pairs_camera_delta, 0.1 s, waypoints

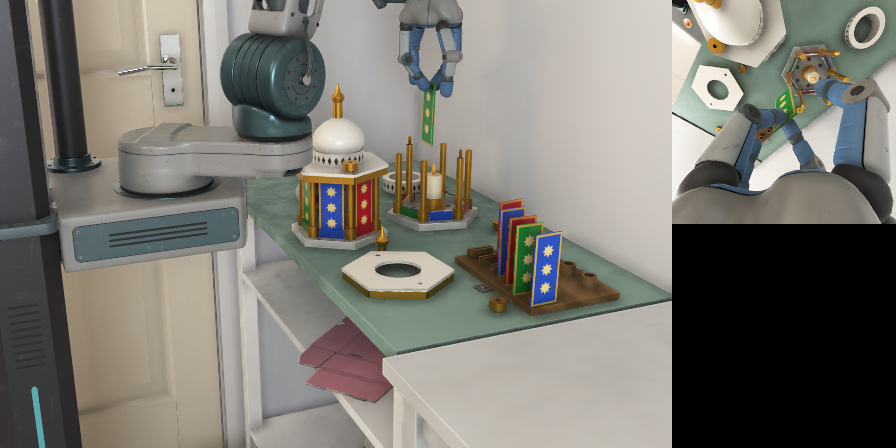R 162 -246 1540, 1 95 32, 95 -11 30, 0, tips 0 -9 157, 64 0 158, 0 9 157, -64 0 157. Base. Camera 1304, -1 -95 -33

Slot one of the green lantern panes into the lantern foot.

position x=-13 y=-11 z=+17 rotation rx=-0.1 ry=-8.7 rz=-2.5 grip=+1 thumb thumb_x=+0 thumb_y=+4 thumb_z=-2 index index_x=+0 index_y=+0 index_z=+0 middle middle_x=+0 middle_y=-5 middle_z=-2 ring ring_x=+0 ring_y=+0 ring_z=+0 | base forward=+0 left=+0 turn_left=+0.0
